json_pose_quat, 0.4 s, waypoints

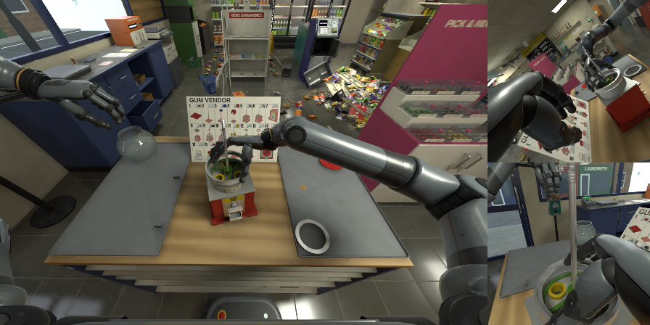R 465 51 217, -43 52 -74, 62 76 18, 96, tips 17 -15 121, 27 89 127, 6 117 122, -20 123 112. L 522 363 337, 8 -40 -91, -19 89 -41, 23, tips 17 -27 124, 25 -66 124, 6 -67 124, -13 -40 66. Base. Head 0 46. Camera 131 0 580, 70 0 -72, 0 -100 0
{"right": {"position": [0.465, 0.051, 0.217], "rotation": [0.304, -0.283, -0.888, -0.197], "gripper": 0.096, "thumb": [0.017, -0.015, 0.121], "index": [0.027, 0.089, 0.127], "middle": [0.006, 0.117, 0.122], "ring": [-0.020, 0.123, 0.112]}, "left": {"position": [0.522, 0.363, 0.337], "rotation": [0.020, -0.100, 0.973, -0.207], "gripper": 0.023, "thumb": [0.017, -0.027, 0.124], "index": [0.025, -0.066, 0.124], "middle": [0.006, -0.067, 0.124], "ring": [-0.013, -0.040, 0.066]}, "base": [0.000, 0.000, 0.000], "head": [0.000, 0.802]}

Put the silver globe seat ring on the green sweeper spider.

{"right": {"position": [0.461, 0.049, 0.212], "rotation": [0.312, -0.286, -0.885, -0.191], "gripper": 0.087, "thumb": [0.013, -0.001, 0.122], "middle": [0.006, 0.099, 0.125], "ring": [-0.017, 0.105, 0.119]}, "left": {"position": [0.522, 0.362, 0.337], "gripper": 0.024, "index": [0.026, -0.067, 0.124]}}
